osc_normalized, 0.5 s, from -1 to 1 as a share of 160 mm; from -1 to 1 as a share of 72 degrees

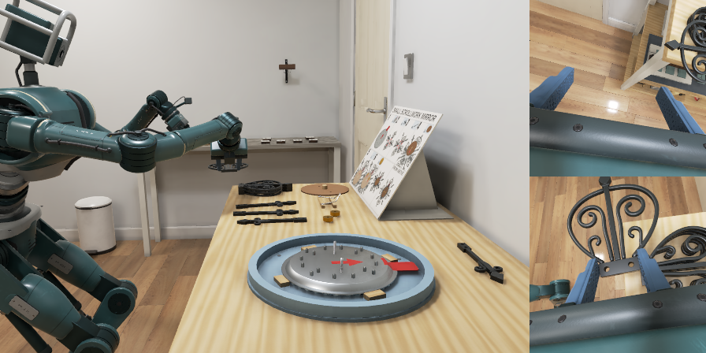R 577 61 891, 0 72 -70, 100 -1 -1, 51. L 469 326 942, 64 -6 -77, -9 -100 0, 110. Base. Camera 519 -1356 1148, 12 97 -20, 99 -13 -3

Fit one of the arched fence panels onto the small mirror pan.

[0.000, 0.000, 0.000, 0.000, 0.000, 0.000, 0.26, 0.000, 0.000, 0.000, 0.000, 0.000, 0.000, -1.00, 0.154, -0.370, -0.013]
